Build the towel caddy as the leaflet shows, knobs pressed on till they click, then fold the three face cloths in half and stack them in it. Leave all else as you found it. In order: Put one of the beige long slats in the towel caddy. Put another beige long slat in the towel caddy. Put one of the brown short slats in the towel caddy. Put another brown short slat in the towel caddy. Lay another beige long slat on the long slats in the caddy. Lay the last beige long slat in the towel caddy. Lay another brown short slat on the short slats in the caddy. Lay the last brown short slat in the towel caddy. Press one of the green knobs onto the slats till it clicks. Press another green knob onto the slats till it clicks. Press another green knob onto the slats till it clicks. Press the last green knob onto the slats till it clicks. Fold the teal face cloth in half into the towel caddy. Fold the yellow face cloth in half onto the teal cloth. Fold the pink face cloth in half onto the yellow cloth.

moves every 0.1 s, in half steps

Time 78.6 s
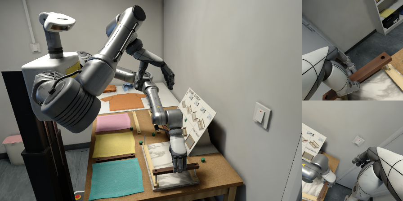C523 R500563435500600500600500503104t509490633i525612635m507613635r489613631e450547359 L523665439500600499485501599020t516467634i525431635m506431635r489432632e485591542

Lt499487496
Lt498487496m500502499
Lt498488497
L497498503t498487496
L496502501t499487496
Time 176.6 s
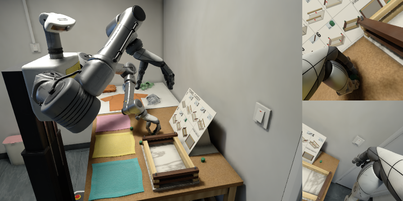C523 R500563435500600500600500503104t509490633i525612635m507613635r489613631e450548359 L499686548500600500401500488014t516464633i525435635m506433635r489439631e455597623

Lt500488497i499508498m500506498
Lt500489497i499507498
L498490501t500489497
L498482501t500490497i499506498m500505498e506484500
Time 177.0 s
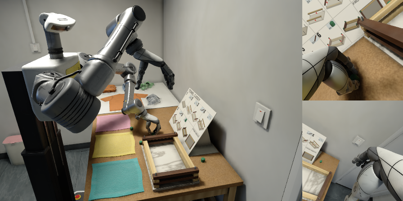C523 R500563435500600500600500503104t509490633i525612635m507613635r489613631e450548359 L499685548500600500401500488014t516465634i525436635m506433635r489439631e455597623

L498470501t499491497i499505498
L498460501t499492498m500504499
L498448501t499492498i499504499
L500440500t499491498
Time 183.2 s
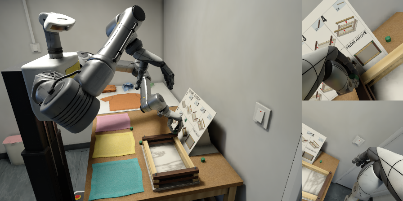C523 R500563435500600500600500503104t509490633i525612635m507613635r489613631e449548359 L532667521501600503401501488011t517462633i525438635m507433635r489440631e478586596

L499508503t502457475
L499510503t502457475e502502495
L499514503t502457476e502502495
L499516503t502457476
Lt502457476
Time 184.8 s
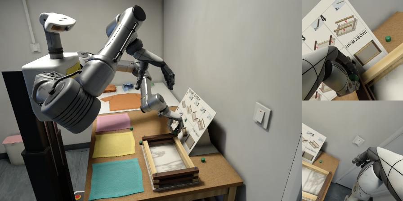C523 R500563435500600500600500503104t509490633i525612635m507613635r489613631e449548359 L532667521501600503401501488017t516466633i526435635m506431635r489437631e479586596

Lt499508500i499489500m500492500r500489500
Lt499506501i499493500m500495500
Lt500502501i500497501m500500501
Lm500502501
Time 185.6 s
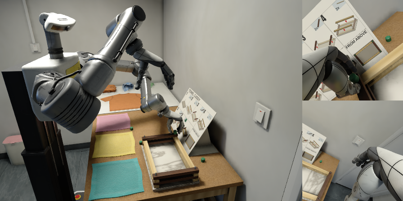C523 R500563435500600500600500503104t509490633i525612635m507613635r489613631e449548359 L532667521501600503401501488030t515473634i525426636m506426636r489426631e478585596

L499476504498500501500
L498474505
L499472504497500499500
L499474503497500499500
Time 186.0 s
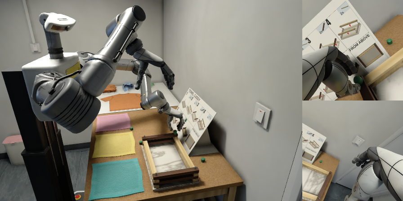C523 R500563435500600500600500503104t509490633i525612635m507613635r489613631e449548359 L532662522500600502401501488030t515473634i525427636m506426636r489426631e478582598

L499476504
L498478505498500501500
hold
hold
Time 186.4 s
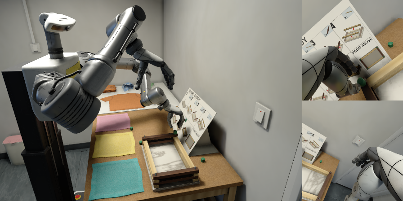C523 R500563435500600500600500503104t509490633i525612635m507613635r489613631e449548359 L533658522501600500401501488030t515473634i525427636m506426636r489426631e478580600

L498498501
hold
Li500499500
Lt501493500i501489501m500495501r500499501
Lt505470497i502463498m500473504r499485503
Lt511444484i503436483m500438496r497457500
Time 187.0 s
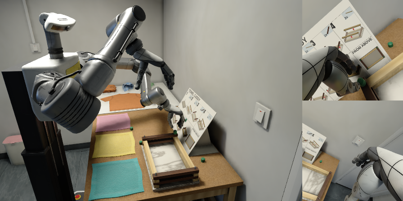C523 R500563435500600500600500503104t509490633i525612635m507613635r489613631e449548359 L533658522500600500401500488033t516464634i526412637m507417638r489422632e478580600

Lt513436471i502438473m498425481r494440489
Lt510454473m498441473r493437472
Lt506474480i500484487m498472481r495460474
Lt501495496i500493494r498488491
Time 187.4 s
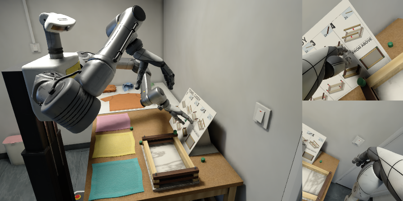C523 R500563435500600500600500503104t509490633i525612635m507613635r489613631e449548359 L533658522500600500401501488039t529401606i528351610m505340616r482349611e478580600

Lt500501500i497507507m500502501r500501501
Lt498513501i490540526m499544520r500522515
Lt496530493i490576529m500595505r504575514
Lt494546483i495585515m502602466r507602478
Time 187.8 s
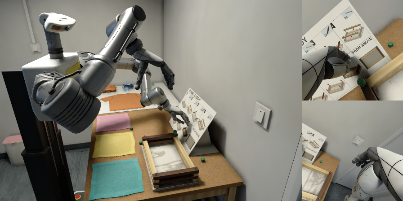C523 R500563435500600500600500503104t509490633i525612635m507613635r489613631e449548359 L533658522500600500401500488007t528410605i519386634m504388635r482378627e478580600

Lt495542482i500556502m503565446r507580450
Lt498521485i502532496r504533451
Lt499507497
Lt500503499i500505499m500501496r500501493
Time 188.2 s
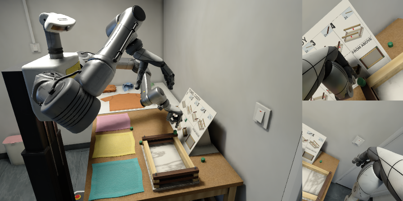C523 R500563435500600500600500503104t509490633i525612635m507613635r489613631e449548359 L533658522500600500401501488000t523449588i519444636m507452583r489457578e478580600

Li500502499r500499495
L492502501t500502499i500503499
L487506500t500501499e501500497
L485510501i499499500
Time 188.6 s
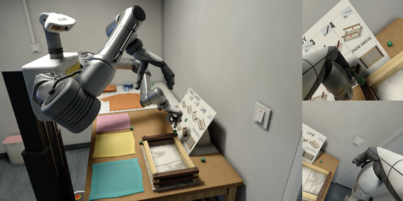C523 R500563435500600500600500503104t509490633i525612635m507613635r489613631e449548359 L532659522500600500401501488000t522452587i519450634m506453580r489456571e478580600

L490508501
L492510503
L494510502
L496506501i500498501
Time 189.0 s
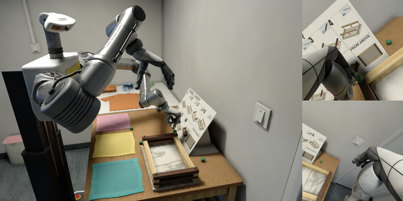C523 R500563435500600500600500503104t509490633i525612635m507613635r489613631e449548359 L530661522500600500401500488000t522453587i519451634m506453580r489456571e478582600

hold
hold
hold
L499502503
L499504503
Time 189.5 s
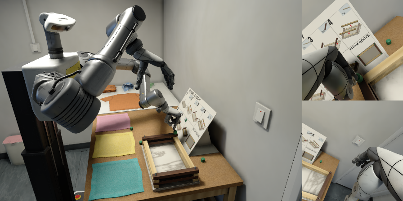C523 R500563435500600500600500503104t509490633i525612635m507613635r489613631e449548359 L530661522500600500401500488000t522452587i519449634m506453580r489456571e477582600

L498506501
L498506501
L496506501
L496510501i499499500
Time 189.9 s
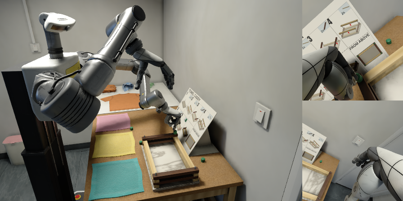C523 R500563435500600500600500503104t509490633i525612635m507613635r489613631e449548359 L530662522501600500401501488000t522452587i519449634m506453580r489456571e477583600

L496512501
L496514501i499498501
hold
hold
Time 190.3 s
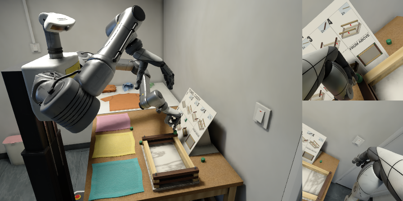C523 R499563435500600500600500503104t509490633i525612635m507613635r489613631e450548359 L531662522501600500401501488000t522453587i519450634m506453580r489456571e477583599

Li499496501
Li499497501
Li500498501
L494510502i500499500
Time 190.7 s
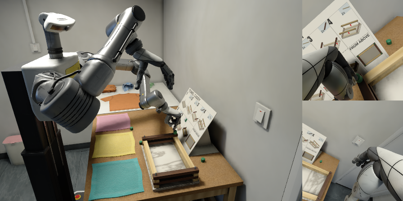C523 R500563435500600500600500503104t509490633i525612635m507613635r489613631e450548359 L531662522501600500401501488000t522452587i519450634m506453580r489456571e477583600

L494506502i499496501
L496500501
L496496501
L501496502i499498501
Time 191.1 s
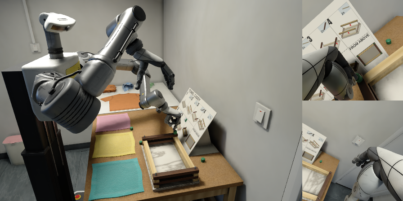C523 R500563435500600500600500503104t509490633i525612635m507613635r489613631e449548359 L530662522501600500401501488000t522452587i519448634m506453580r489456571e477583600

L505496502
L505498502i500502499
L503502503i500502500
hold
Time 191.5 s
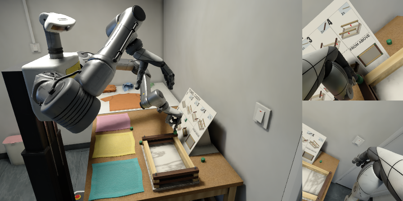C523 R500563435500600500600500503104t509490633i525612635m507613635r489613631e449548359 L532662522500600500401500488000t522452587i519448634m506453580r489456571e477583599

hold
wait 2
L498502501
L498506501
L496510501i500498501
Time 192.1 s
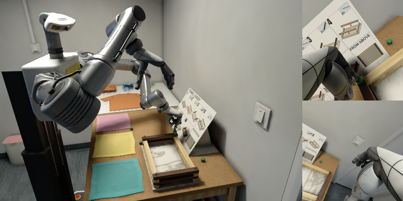C523 R500563435500600500600500503104t509490633i525612635m507613635r489613631e449548359 L532662522501600500401501488000t522452587i519450634m506453580r489456571e477583599

L496512501i499497501
L496516501
L496520501i499496501
L494524502e502508493
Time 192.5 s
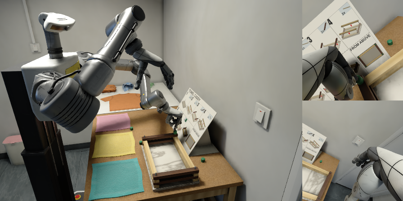C523 R499563435500600500600500503104t509490633i525612635m507613635r489613631e450548359 L532662522502600500401502488000t522452587i519451634m506453580r489456571e477584599

L494526500
L494528500i499495502
L494532500i499491503
hold
